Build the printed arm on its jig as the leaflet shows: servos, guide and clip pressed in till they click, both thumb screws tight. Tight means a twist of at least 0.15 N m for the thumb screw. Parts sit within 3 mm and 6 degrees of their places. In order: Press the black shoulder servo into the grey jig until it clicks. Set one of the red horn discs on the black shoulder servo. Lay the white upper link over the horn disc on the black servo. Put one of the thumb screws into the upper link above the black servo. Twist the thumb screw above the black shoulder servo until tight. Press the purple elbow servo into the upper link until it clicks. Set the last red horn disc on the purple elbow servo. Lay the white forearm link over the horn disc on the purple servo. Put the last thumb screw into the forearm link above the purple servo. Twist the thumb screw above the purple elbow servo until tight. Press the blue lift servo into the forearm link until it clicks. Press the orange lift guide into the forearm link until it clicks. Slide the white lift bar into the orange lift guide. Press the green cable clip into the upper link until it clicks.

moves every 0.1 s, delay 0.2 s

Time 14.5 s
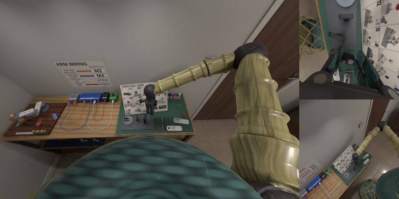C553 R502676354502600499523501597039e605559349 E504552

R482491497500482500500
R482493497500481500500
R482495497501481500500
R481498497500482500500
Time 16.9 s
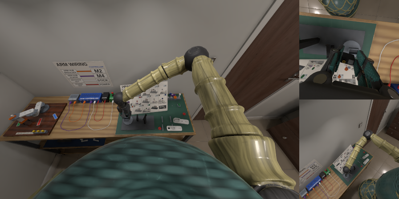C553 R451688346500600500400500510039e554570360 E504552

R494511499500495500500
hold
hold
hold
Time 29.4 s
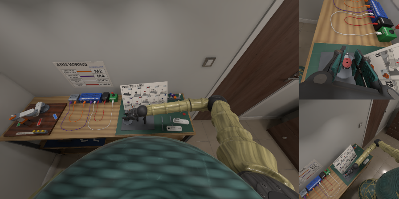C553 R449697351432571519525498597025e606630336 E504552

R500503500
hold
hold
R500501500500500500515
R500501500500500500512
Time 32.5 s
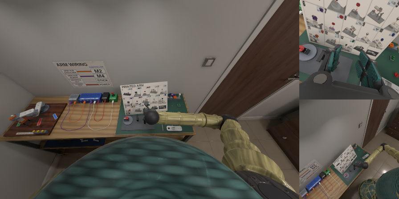C553 R503677353498576565600500504057e623651310 E504552

R527507498499519500500
R527508499499519499504
R528509499499520499500
R528508499499520500507
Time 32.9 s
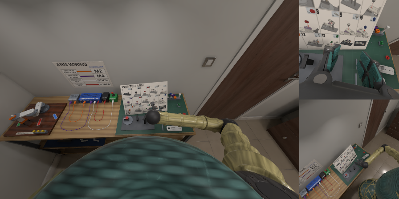C553 R515679352515577562597500476062e625655305 E504552

R524508498499517500500
R520507499499514500500e508482512
R519506499499514500500e514455533
R523506500499517500500e515445537
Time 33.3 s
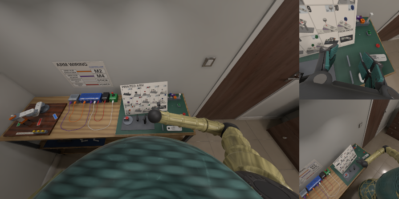C553 R526683352531578554587500451070e627654304 E504552

R528508499499519501500e513451528
R529508498498519501500e512461518
R528508498498519501500e510471511
R527508499498520501500e510479505
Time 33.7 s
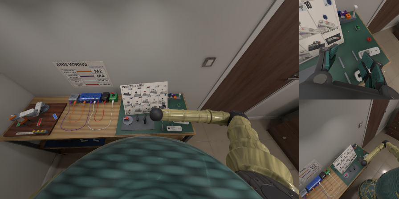C553 R537686351543578545572501431070e633634316 E504552

R527509499498520501500e511483501
R527508498499519501500e511482500
R528508498499519501500e512478501
R527509498499519501500e512477502
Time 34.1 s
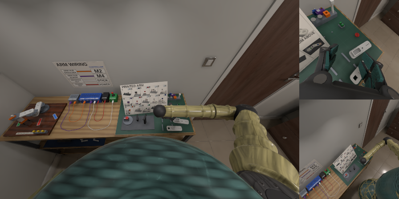C553 R549690350553580530549500413070e638625317 E504552

R526509499499519502500e512486496
R527509499499519502500
R527510498499519501500
R527511497500519501500
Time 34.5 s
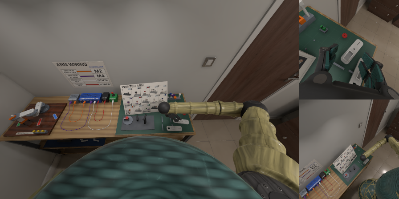C553 R561693350557581513522500402070e644619314 E504552

R525512498500518501500
R522516499500516501500
R516517499500512501500
R509510499500506500500
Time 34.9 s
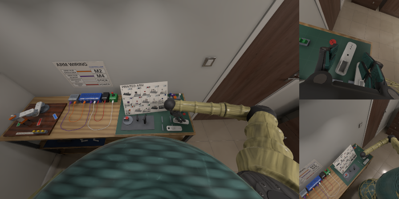C553 R573699349557582496494500400070e649621307 E504552

hold
hold
R499499500
hold
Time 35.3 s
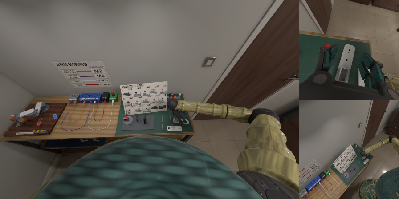C553 R576703348556582491486500401070e650622306 E504552

R500500500500500500486
R499505500
R499511499
R500515499501499500500
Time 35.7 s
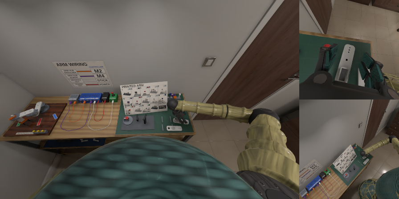C553 R576703348556582492486500401070e649622306 E504552

R500515500
R500514500
R500514500
R500510499
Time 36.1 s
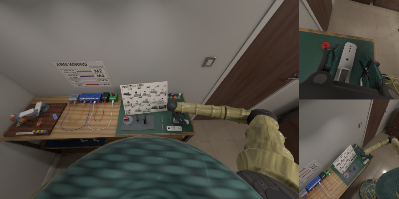C553 R576709348556582493486500401056e648625306 E504552

R499504499
hold
R500500501500500500460
R500500501500500500460
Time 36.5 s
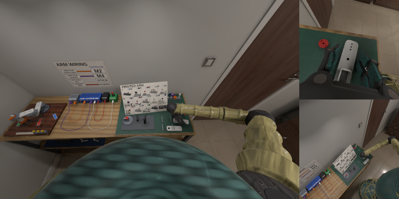C553 R576713348556582493486500401056e648626306 E504552

R499499500500500500460
R500500500500500500460
R500500500500500500490
R500500500500500500490
